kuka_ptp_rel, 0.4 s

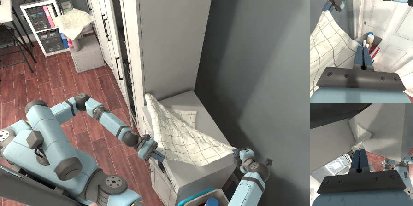R joints 56 111 -58 94 145 -57 29, 443 -721 1177, 65 44 -62, -51 -35 -79, 2. L joints 79 -17 -87 95 36 -17 39, 288 -406 1154, -16 -98 -10, -98 17 -9, 2. Torso joints 288. Camera -128 -565 2162, 55 25 -79, 40 -92 -1

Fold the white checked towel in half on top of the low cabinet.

R: PTP_REL {A1 0.05, A2 0.08, A3 0.00, A4 0.00, A5 0.05, A6 -0.09, A7 -0.01}
R: GRIP(0.0)
L: PTP_REL {A1 -0.17, A2 -0.36, A3 0.18, A4 0.03, A5 -0.19, A6 -0.46, A7 0.03}
L: GRIP(0.1)
